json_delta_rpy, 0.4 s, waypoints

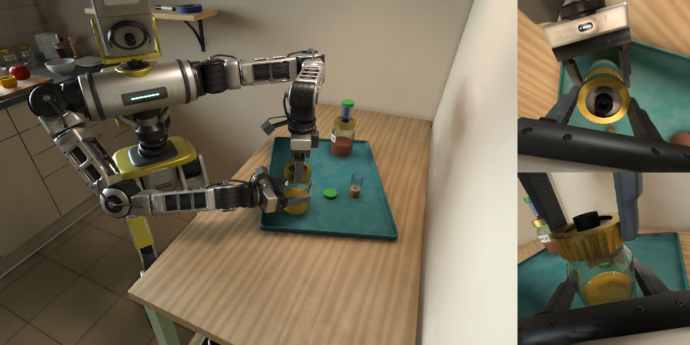R 407 311 70, 10 98 -17, 99 -11 0, 79. L 407 306 137, 0 0 -100, -84 54 0, 71. Base. Camera 972 -100 616, -73 37 -58, 47 88 -2

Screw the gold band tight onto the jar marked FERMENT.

{"right": {"position": {"x": 0.0, "y": -0.1, "z": 0.0}, "rotation": {"roll": 0.0, "pitch": -0.1, "yaw": 0.0}, "grip": 0.62}, "left": {"position": {"x": 0.6, "y": 0.3, "z": -1.3}, "rotation": {"roll": 0.2, "pitch": -0.1, "yaw": -51.1}, "grip": 0.55}, "base": {"forward": -0.1, "left": 0.0, "turn_left": 0.0}}
